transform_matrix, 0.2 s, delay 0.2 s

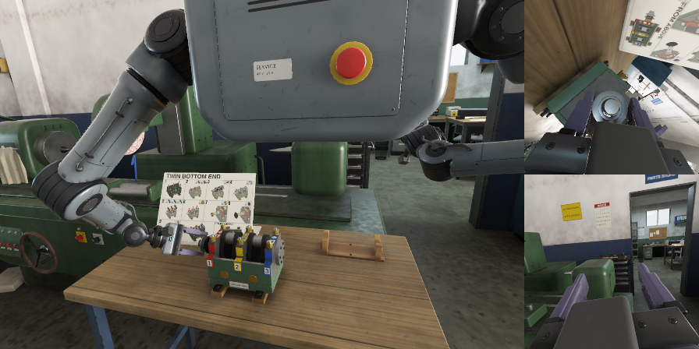R 535 -207 1276, 97 16 19, 14 -98 10, 80. L 259 395 911, 58 -70 -41, 58 0 82, 55. Base. Camera -452 -54 1370, 92 29 -28, 29 -96 -5
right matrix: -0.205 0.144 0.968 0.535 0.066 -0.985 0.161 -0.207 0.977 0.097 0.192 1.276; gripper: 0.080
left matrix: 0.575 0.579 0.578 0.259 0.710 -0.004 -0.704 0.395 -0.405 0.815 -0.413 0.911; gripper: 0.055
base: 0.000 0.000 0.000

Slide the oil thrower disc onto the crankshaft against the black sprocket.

right matrix: -0.205 0.144 0.968 0.535 0.066 -0.985 0.161 -0.207 0.976 0.097 0.192 1.276
left matrix: 0.575 0.578 0.579 0.260 0.711 -0.003 -0.703 0.396 -0.405 0.816 -0.413 0.910; gripper: 0.069
